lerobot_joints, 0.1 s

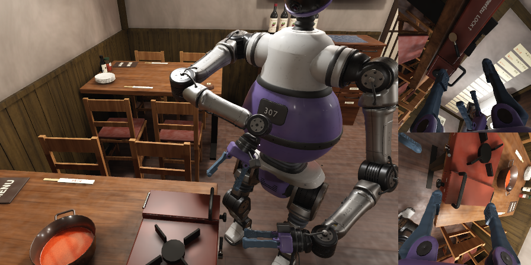R joints 76 3 -101 99 -138 97 55, 458 21 202, 56 -17 -81, 54 -67 51, 89. L joints 2 21 -12 82 -72 46 48, 511 170 95, 57 -80 -16, 71 39 59, 71. Torso joints 291. Camera 947 394 782, -59 -59 -55, -70 71 0
{"right_j1.pos": 76.1, "right_j2.pos": 3.0, "right_j3.pos": -100.7, "right_j4.pos": 99.2, "right_j5.pos": -137.7, "right_j6.pos": 97.4, "right_j7.pos": 55.0, "right_grip.pos": 89, "left_j1.pos": 2.2, "left_j2.pos": 21.2, "left_j3.pos": -12.0, "left_j4.pos": 81.9, "left_j5.pos": -71.7, "left_j6.pos": 45.8, "left_j7.pos": 48.4, "left_grip.pos": 71, "t1.pos": 291.3}

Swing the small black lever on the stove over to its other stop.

{"right_j1.pos": 76.5, "right_j2.pos": 2.9, "right_j3.pos": -100.2, "right_j4.pos": 99.6, "right_j5.pos": -137.1, "right_j6.pos": 98.2, "right_j7.pos": 55.0, "right_grip.pos": 98, "left_j1.pos": 1.9, "left_j2.pos": 21.4, "left_j3.pos": -11.5, "left_j4.pos": 82.3, "left_j5.pos": -71.0, "left_j6.pos": 46.1, "left_j7.pos": 48.2, "left_grip.pos": 97, "t1.pos": 291.3}
